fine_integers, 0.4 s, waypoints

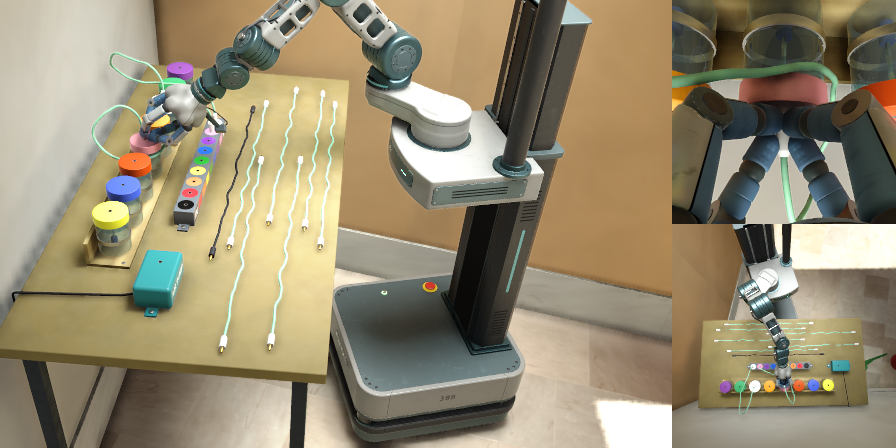R 739 -103 124, 72 -17 -67, 61 60 52, 12, tips 0 -13 154, 10 0 153, 0 18 156, -18 0 156. Base. Camera 729 1456 1049, -22 -76 -61, -97 23 6
73939,-10294,12414,11066,20406,2761,1186,0,-1323,15373,1026,0,15305,0,1763,15597,-1806,0,15609,0,0,0

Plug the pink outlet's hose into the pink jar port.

73921,-10292,11817,11113,20515,2720,0,0,-868,15173,160,0,14799,0,137,14815,-105,0,14779,-2,0,-3
